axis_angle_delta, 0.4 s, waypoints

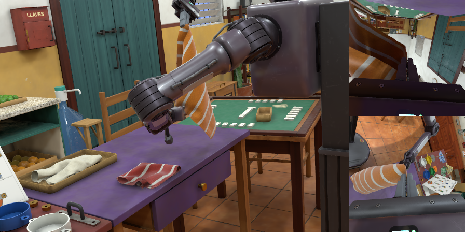R 482 -71 1297, -31 70 -64, 23 71 67, 2. L 513 -13 986, 32 -94 -7, 95 32 0, 2. Base. Camera -427 1213 1341, 60 -77 -24, -80 -59 -11

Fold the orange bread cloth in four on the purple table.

right position: 0.0 0.0 0.0; gripper: 0.0
left rotation: 0.23 -0.97 0.02 0.2; gripper: 0.1
base: 0.1 0.0 0.0
